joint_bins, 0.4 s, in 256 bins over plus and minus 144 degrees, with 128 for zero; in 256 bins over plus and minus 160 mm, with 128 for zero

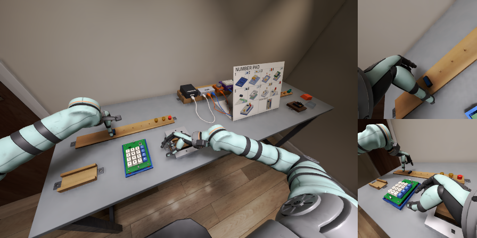R joints 19 62 -21 134 77 -43 73, 406 -118 72, -14 81 -57, 99 17 0, 18, tips 13 18 105, 13 61 106, 5 37 62. L joints 76 39 -58 91 70 -92 94, 615 71 54, -1 -6 -100, -100 0 1, 59, tips 13 10 104, 13 -87 105, 5 -36 62. Torso joints 188. Base. Camera 177 -38 489, 62 -33 -71, -40 -91 8

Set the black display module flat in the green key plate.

128 128 128 128 128 128 128 57 128 128 128 128 128 128 128 128 128 128 128 128 127 127 129 127 186 128 128 128 128 128 128 128 128 128 128 128 128 128
